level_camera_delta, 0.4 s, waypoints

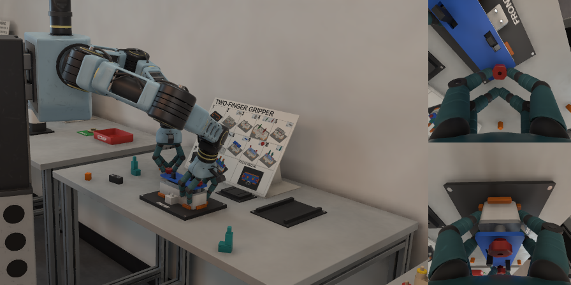R -38 554 1531, -23 94 25, -74 0 -67, 52, tips 18 -33 131, 19 35 131, -19 35 131, -19 -33 131. L -131 504 1647, 0 100 0, -99 0 -14, 19, tips 19 18 130, 19 -18 131, -19 -6 127, -19 4 126. Base. Camera 1422, 1 25 97, 100 -4 0

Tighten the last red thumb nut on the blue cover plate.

R500500500500500500485t500519496i501469491m501469491r501530491 L514499496500595500485t499480491i500530484m500516491r500484490 B500500500
